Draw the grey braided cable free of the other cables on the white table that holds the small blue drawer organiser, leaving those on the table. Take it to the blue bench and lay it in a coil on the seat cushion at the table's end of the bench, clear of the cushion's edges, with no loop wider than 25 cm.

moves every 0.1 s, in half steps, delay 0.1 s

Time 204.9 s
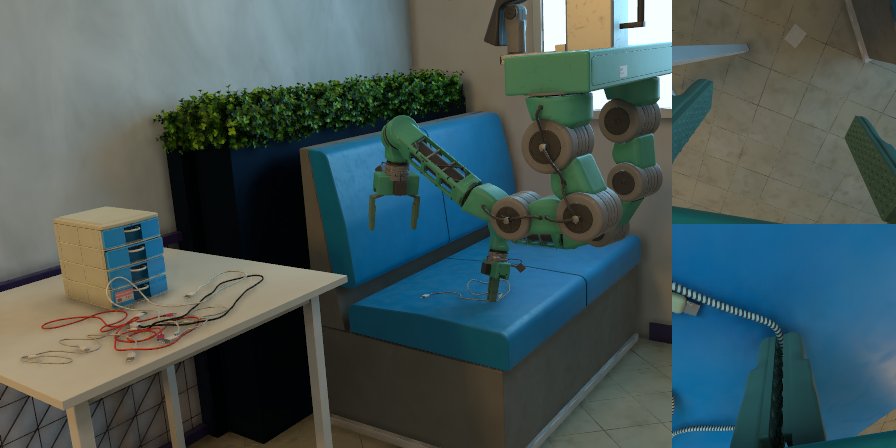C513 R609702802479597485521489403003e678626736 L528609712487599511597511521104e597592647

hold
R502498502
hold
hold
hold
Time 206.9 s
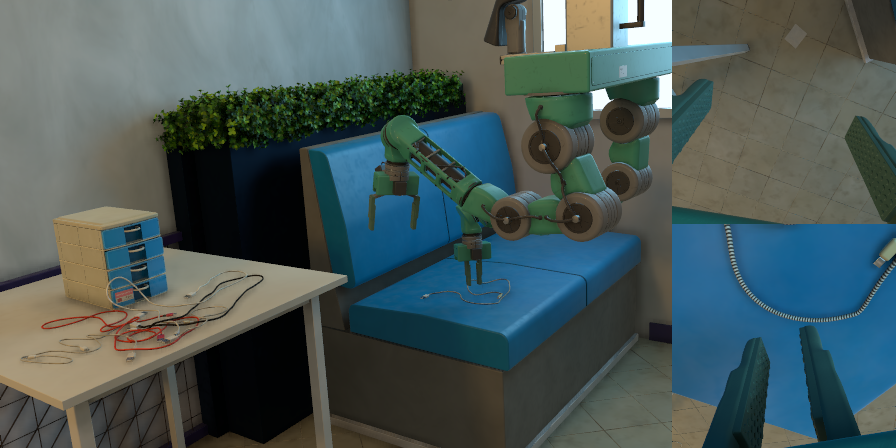C513 R597687808500600494595502530024e665618745 L528609712487599511597511521104e597592647

R478502510512428500500
R486500508508452500500
R494500504504478502500
R500500502
R502500500500500500500
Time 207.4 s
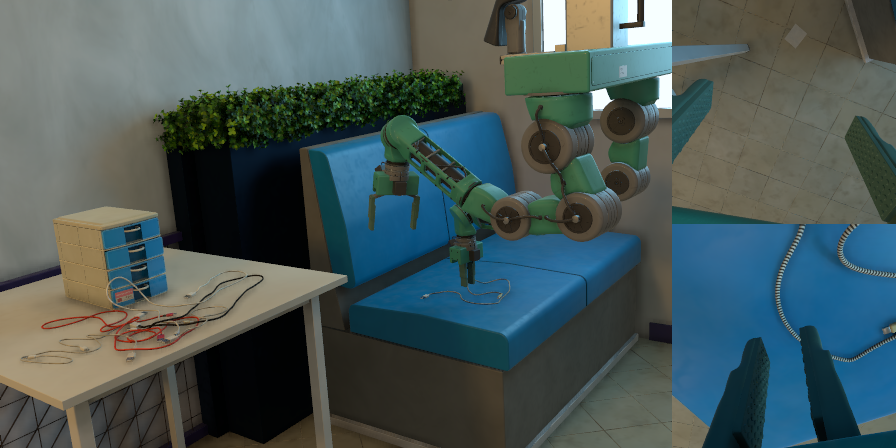C513 R594688809500600501578499562024e663617745 L528609712487599511597511521104e596592647

Re496486504
hold
hold
hold
hold
R500504500500502500492
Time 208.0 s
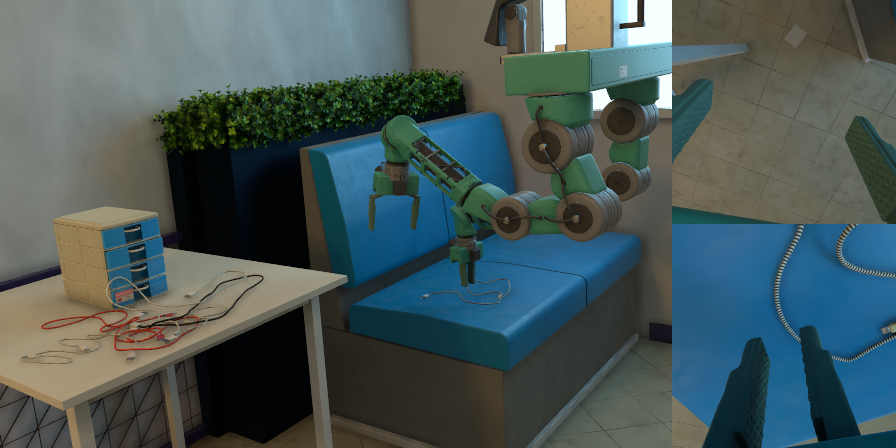C513 R594688809501600501578499562024e663616745 L529609712487599511597511521104e597592647

R496518504498508500500
R494534508498514500500
R492548512500520502500
R490554514500524502500
R490552510500524502500
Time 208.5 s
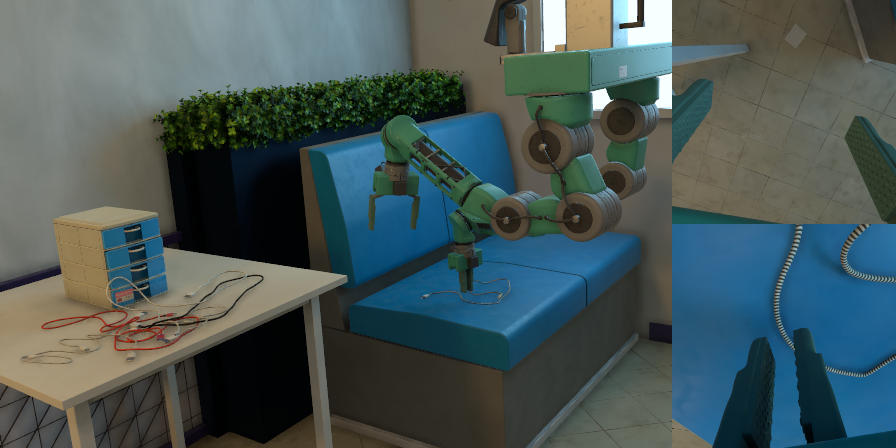C513 R592697811500600499586500551016e660616748 L528609712487599511597511521104e597592647

R490540508500520500500
R494530506
R498520502
hold
R502512500502500500485
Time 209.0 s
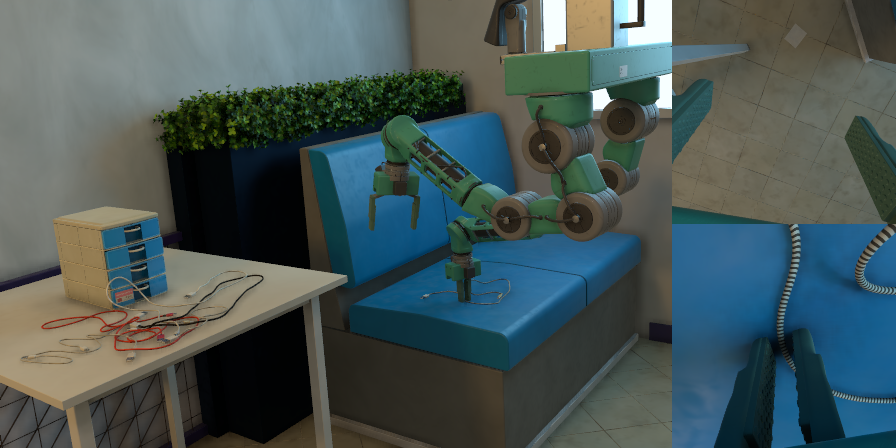C513 R591703812500600499590501543016e658615751 L529609712487599511597511521104e597592647

hold
hold
hold
hold
hold
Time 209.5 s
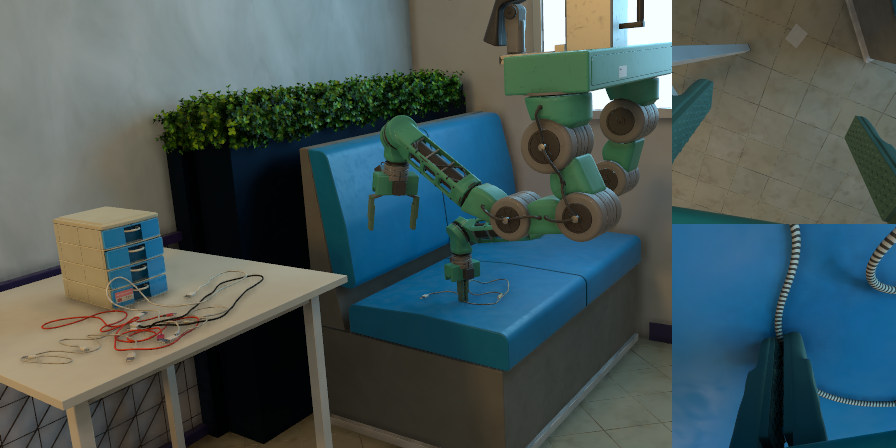C513 R590703812499600500590501543004e658616750 L528609712487599511597511521104e596592647

hold
hold
hold
hold
R492490504494516506500
R478476510490532514500
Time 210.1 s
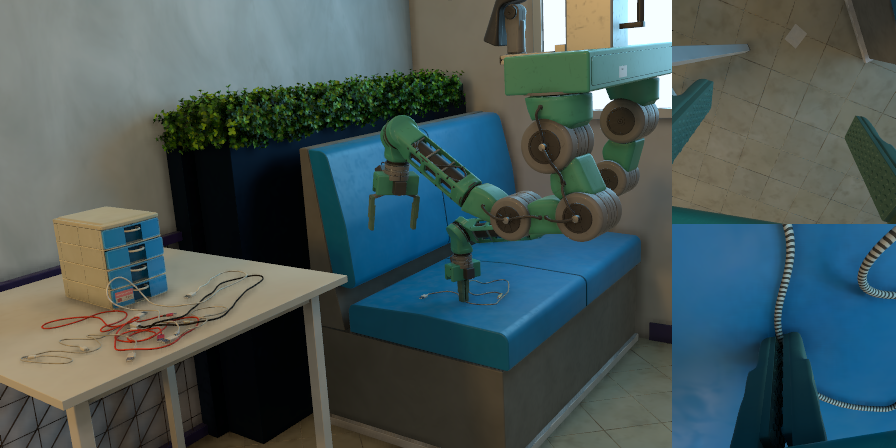C513 R590703812498600499592502540003e658616751 L528609712487599511597511521104e597592647

R474464515490542516500
R480466516494546512500
R494470518498552508500
R506474522502556504500
R515474534502560502500
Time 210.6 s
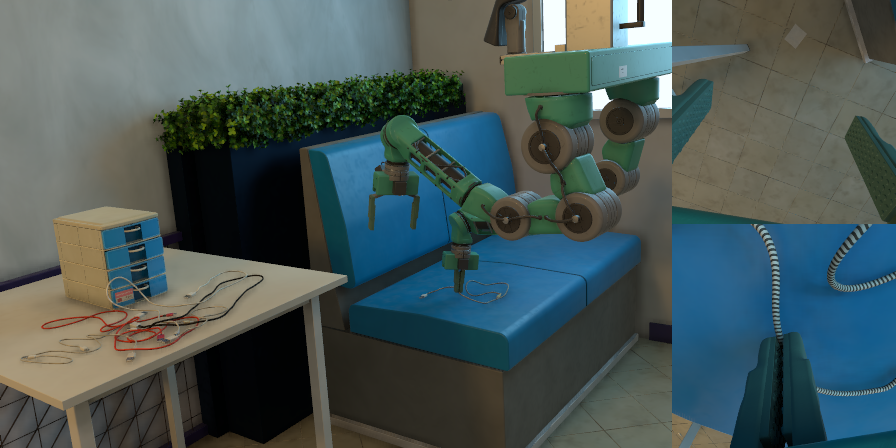C513 R587694818487599499599513492003e659616752 L529609712487599511597511521104e596592647

R521474544504564502500
R527474555504566504500
R533476555504568504500
R539480555502570504500
R541478557502572506500
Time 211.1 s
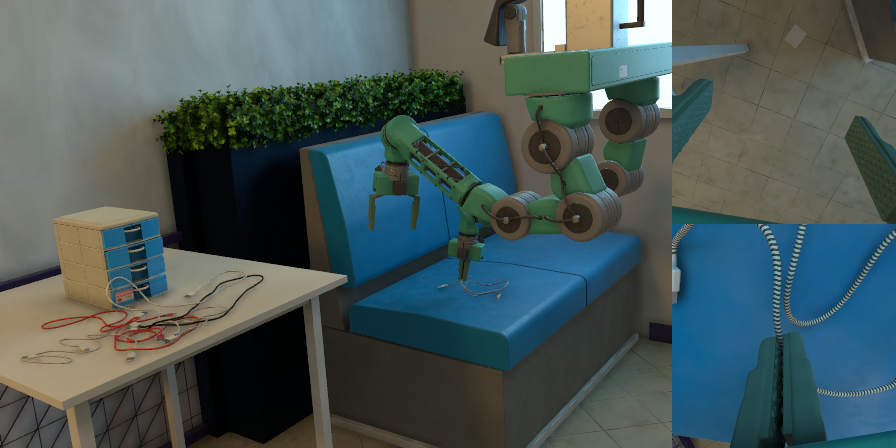C513 R594689830486599509580516443003e663617753 L529609712487599511597511521104e596592647

R539476559502572508500
R539476555500572508500
R535478549498570508500
R533476543496568510500
R531474535492570510500
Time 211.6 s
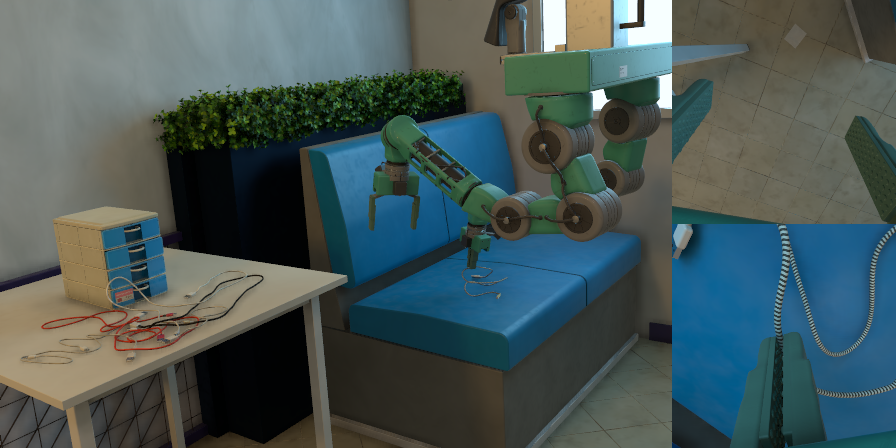C513 R603683843487598516529519406003e665616756 L528609712487599511597511521104e597592647

R531472529490570512500
R531470527486570512500
R536468523484572514500
R540466521482574514500
R540468515482574512500
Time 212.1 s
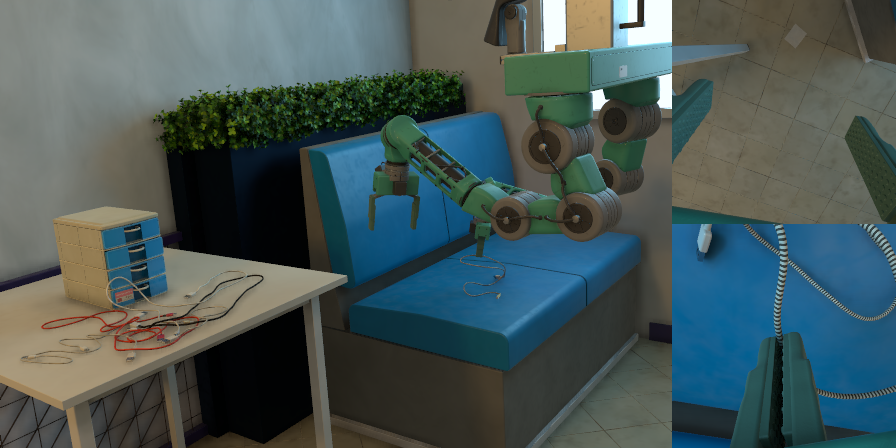C513 R612675850485598513465507407003e668615759 L528609712487599511597511521104e597592647

R540468513480572510500
R534470511480566508500
R528476511482558506500
R522482506486550504500
R512494500488542502500
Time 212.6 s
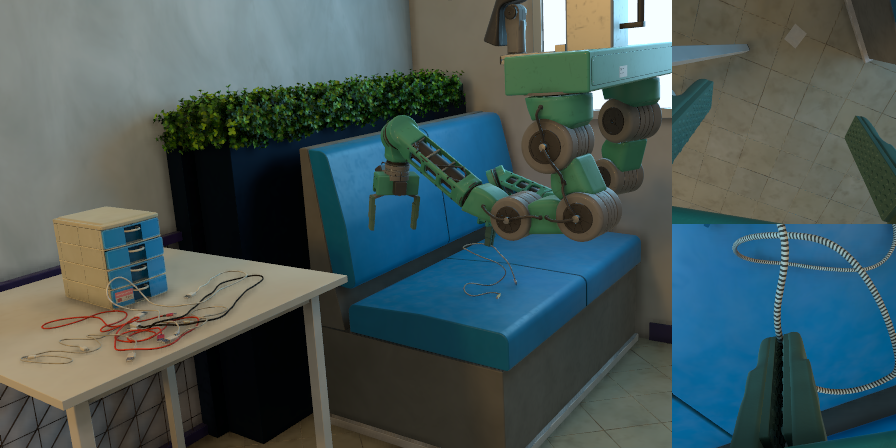C513 R620668853484599506420490441003e670613763 L528609712487599511597511521104e597592647

R504504498490534498500
R498520494492530496500
R492536492492526496500
R488558486492524494500
R484570482494520492500
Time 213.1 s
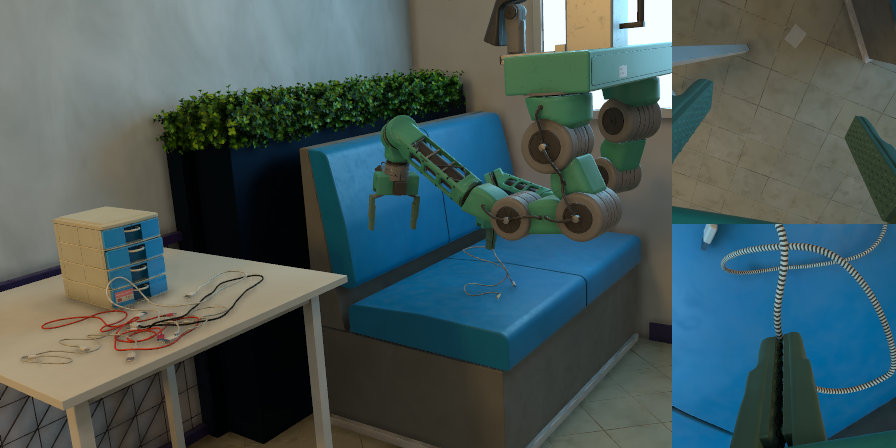C513 R620675851488599501407489465003e668612765 L529609712487599511597511521104e597592647

R478584478494518492500
R473596475494516492500
R467604473496510490500
R467604471496506490500
R476568480498502494500
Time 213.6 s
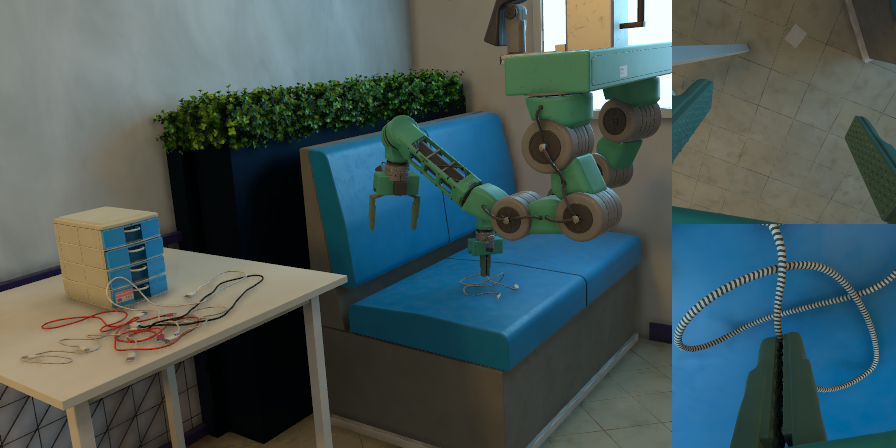C513 R613699844497600497403497477003e661610768 L529609712487599511597511521104e597592647

R490526492
R500502500502500500500
hold
R502502498
hold
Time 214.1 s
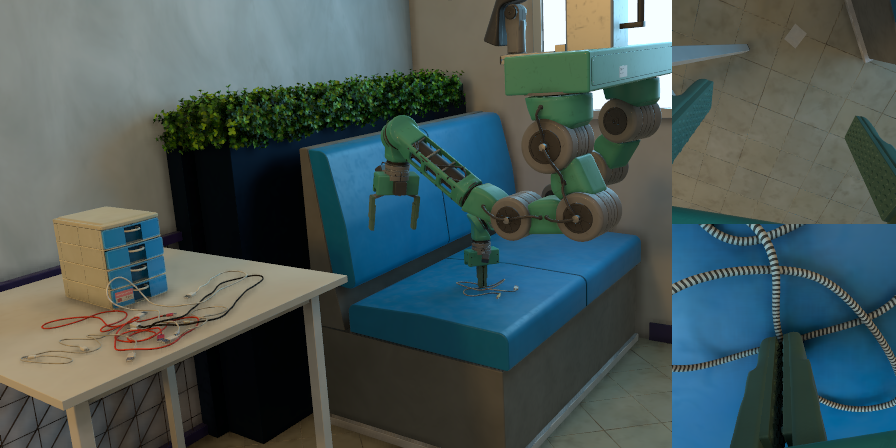C513 R611702844498600498403498477003e660610769 L528609712487599511597511521104e597592647

hold
hold
R514492508504498506500
R526482515508496510500
R528484511508496508500
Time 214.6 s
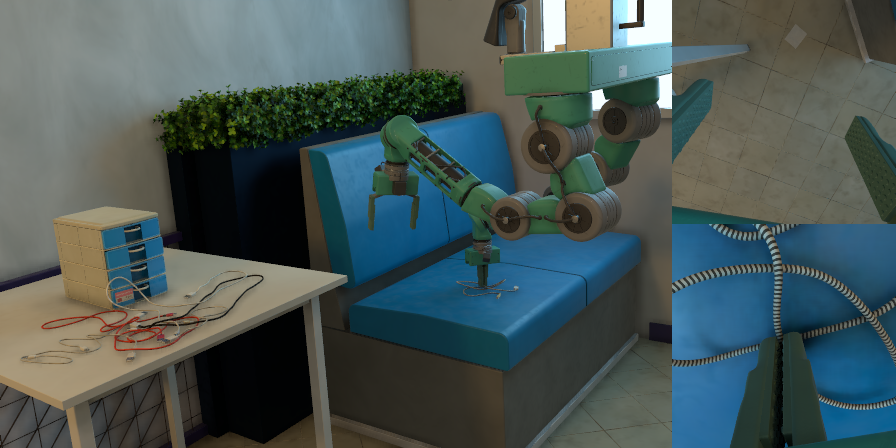C513 R615700845494600501403494476003e663613766 L528609712487599511597511521104e596592647

R520494498
R512510486500498498500
R508518480498500494500
R506516484498500494500
hold
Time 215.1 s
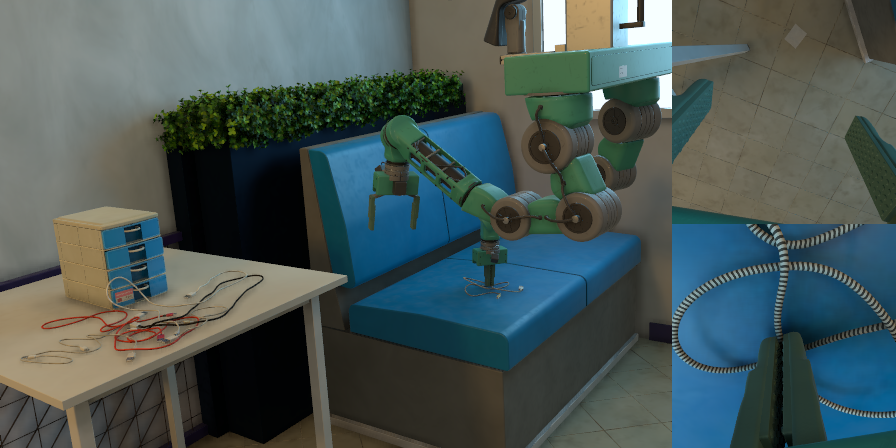C513 R617702842496600501403496475003e666616762 L528609712487599511597511521104e596592647

hold
R500502498
R500502498500500500521
R500500498
hold
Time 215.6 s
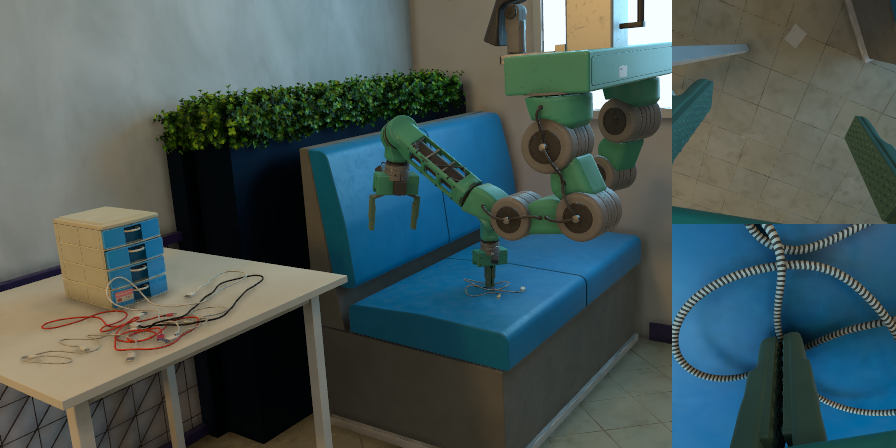C513 R618702842496600501403497475005e666616762 L528609712487599511597511521104e597592647

hold
R500500500
hold
R504498498
R504472498
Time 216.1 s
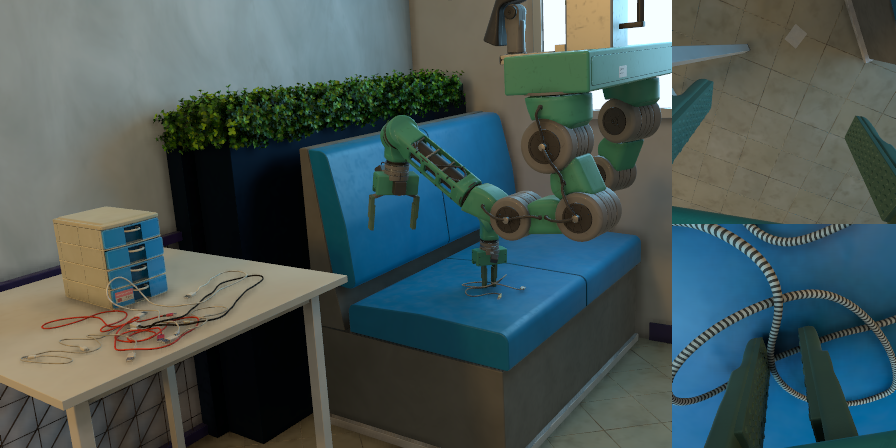C513 R617702842496600501403496475024e666616762 L528609712487599511597511521104e597592647

R502440500
R500406504
R502394498500500500540
R512388488500496498540
R527398473498492498540
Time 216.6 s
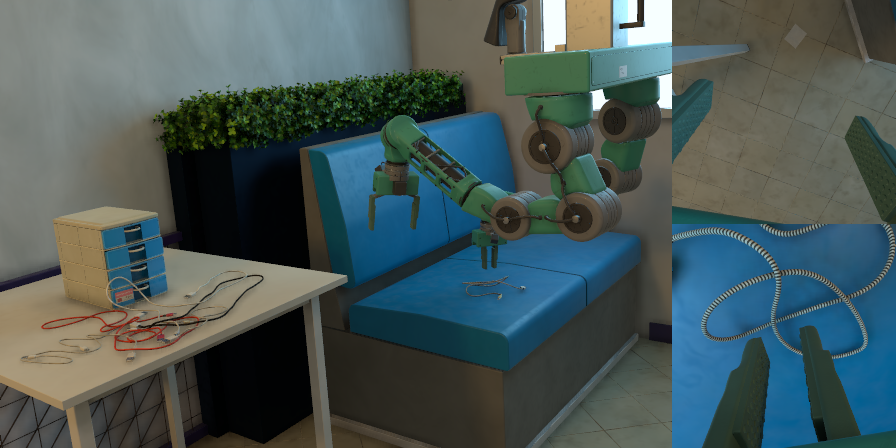C513 R618679841496600502404497474024e668616758 L528609712487599511597511521104e596592647

R541408453498486498540
R555418439498482498540
R561426433498480496540
R561428433498480496540
R559426433498480496540
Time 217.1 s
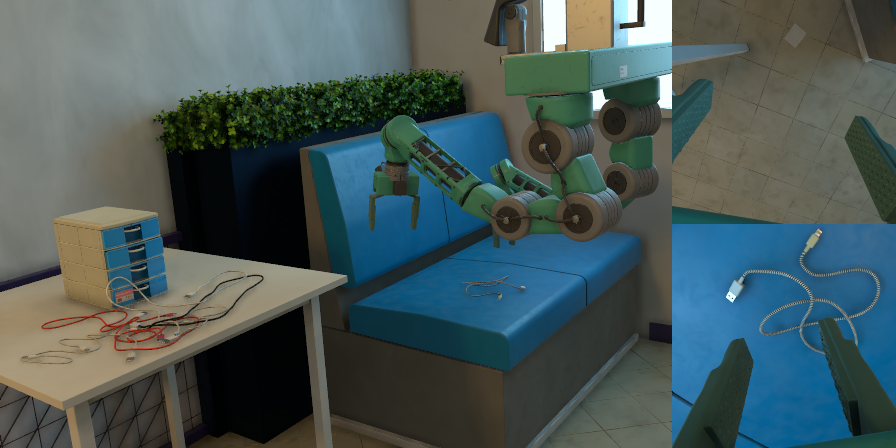C513 R632658827498600501409498460059e676619745 L529609712487599511597511521104e596592647

R559426435498480496540
R561426435498480496536
R559430435498480496500
R551440443498482498500
R539454457496486498500
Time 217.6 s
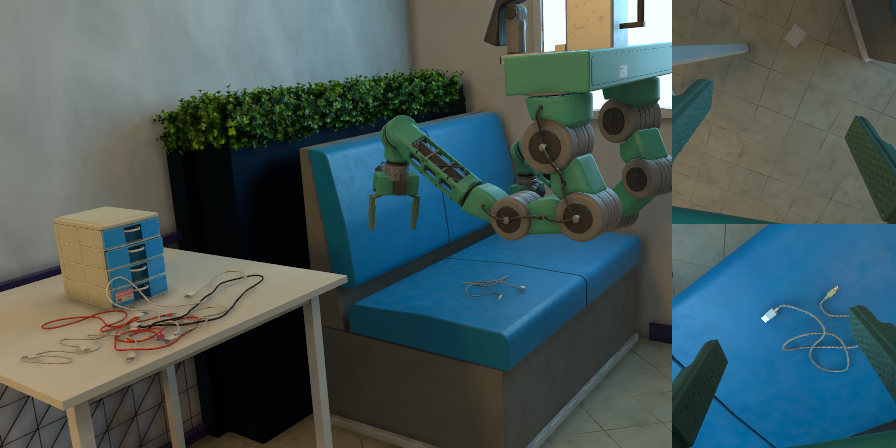C513 R646640810499600501417500445104e684613731 L529609712487599511597511521104e596592647

R522474478
R508490494
hold
hold
hold
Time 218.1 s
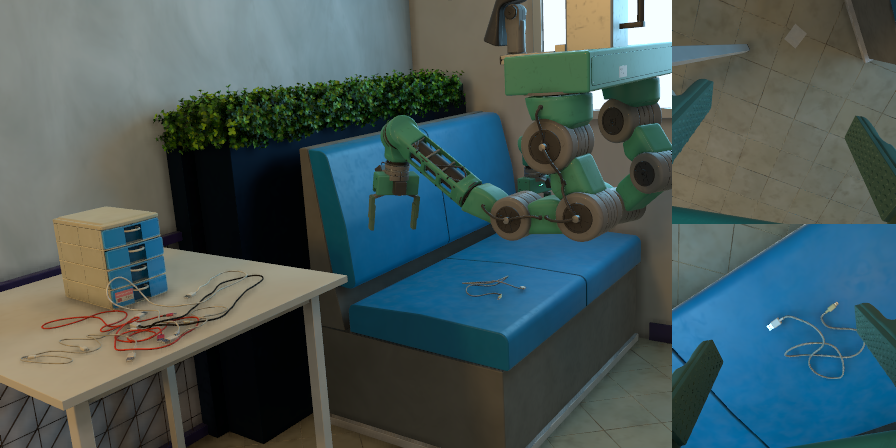C513 R649636808500600500418500442104e686609728 L528609712487599511597511521104e596592647

hold
hold
hold
hold
hold
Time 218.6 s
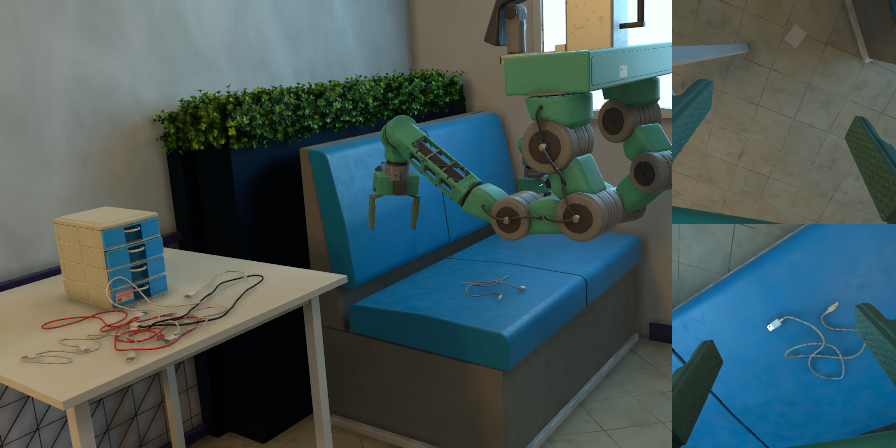C513 R649636808500600500418500442104e686609728 L528609712487599511597511521104e597592647

hold
hold
hold
hold
hold
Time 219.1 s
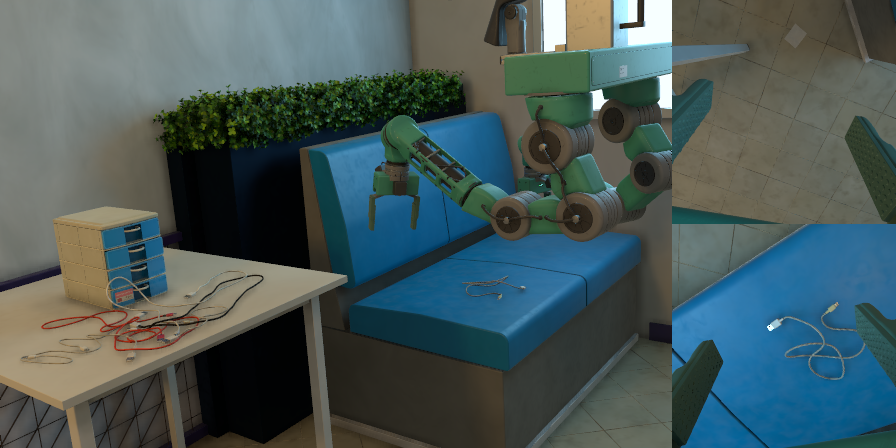C513 R649636808500600500418500442104e686609728 L528609712487599511597511521104e597592647

done
